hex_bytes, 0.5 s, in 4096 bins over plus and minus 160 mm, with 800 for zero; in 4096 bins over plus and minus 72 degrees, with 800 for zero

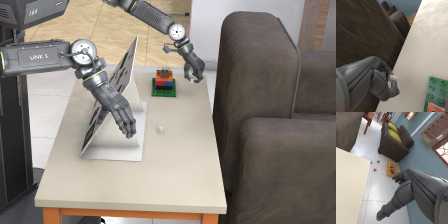R -96 682 1248, 0 100 0, 88 0 -47, 81, tips 13 -10 103, 18 89 104, 3 90 105, -11 90 102, -24 88 86. L 144 875 1984, 1 100 1, -82 0 58, 5, tips 14 -26 90, 16 -49 92, 5 -38 53, -9 -35 47, -18 -35 43. Base. Camera 923, 2 45 89, 100 -5 0

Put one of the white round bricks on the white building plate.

8008008008008008000008008008008008008008008008008008008008008008009EBBA25857FC801B96FFF800800800800800800800800800800800800800800800800800800
